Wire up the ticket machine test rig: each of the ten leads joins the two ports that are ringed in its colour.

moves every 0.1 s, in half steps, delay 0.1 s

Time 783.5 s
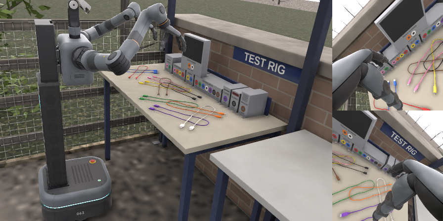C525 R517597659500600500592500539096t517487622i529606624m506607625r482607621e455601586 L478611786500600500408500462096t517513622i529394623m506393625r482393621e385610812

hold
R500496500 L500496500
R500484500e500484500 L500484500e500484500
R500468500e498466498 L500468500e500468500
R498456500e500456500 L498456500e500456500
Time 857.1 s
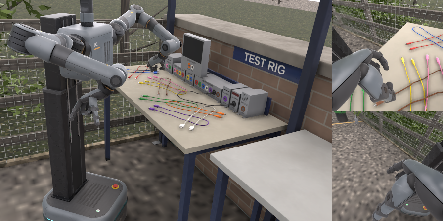C525 R434639512491588454412515546071t517487622i529605624m506544575r487540567e384564512 L496647722518588544598485490019t517478608i526430609m506456575r487460567e458566749

hold
hold
hold
B500500505
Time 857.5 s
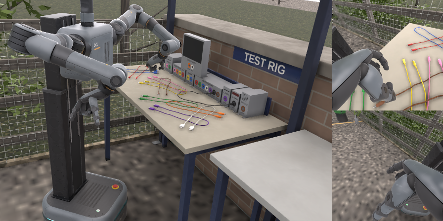C525 R434639512491588454412515546071t517487622i529605624m506544575r487540567e384564512 L496647722517588544598485491019t517478608i526430609m506456575r487460567e458566749

B501500512
B503500523
B504500532
R504500502 B504500540
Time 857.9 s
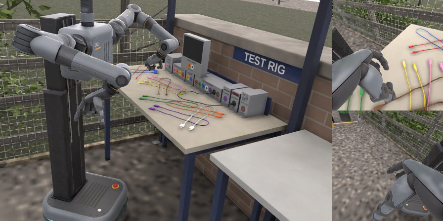C525 R440640513493588454410515542071t517487622i529605624m506544575r487540567e389564511 L492647726515588545599485495019t517478608i526430609m506456575r487460567e455566751

L500500502 B504500546
B505500553
L498500502 B507500559
R502500500 B507500565
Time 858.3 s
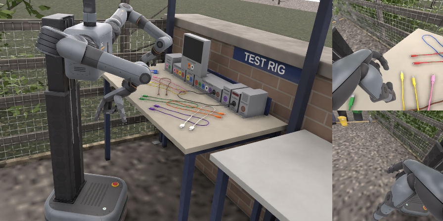C525 R463639522501588453404515526071t517487622i529605624m506544575r487540567e415565511 L478647741507588546598485512019t517478608i526430609m506456575r487460567e435566759

B507501570
B508501575
B509501578
L498500502 B508501580
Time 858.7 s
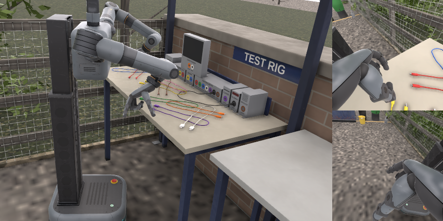C525 R491640539511588455401515504071t517487622i529605624m506544575r487540567e447565518 L456647756497588547593485534019t517478608i526430609m506456575r487460567e410566764

L498500500 B508501581
B509501581
B509501580
B508501578
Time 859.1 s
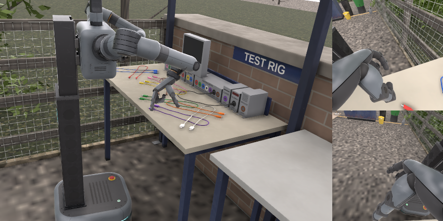C525 R516640565522588459403515479071t517487622i529605624m506544575r487540567e479565533 L429647766485588545582485556019t517478608i526430609m506456575r487460567e382566762

B508501576
R498498500 B508501572
B507501567
B506501561
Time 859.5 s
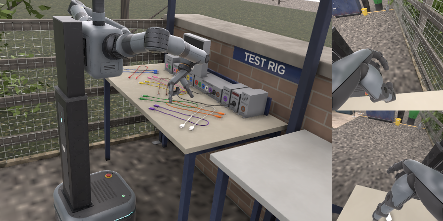C525 R533639593531588465410515458071t517487622i529605624m506544575r487540567e503565553 L403647769476588540567485573019t517478608i526430609m506456575r487460567e358566755

B506501556
B505501549
R500500498 L502500500 B504501542
B503501534
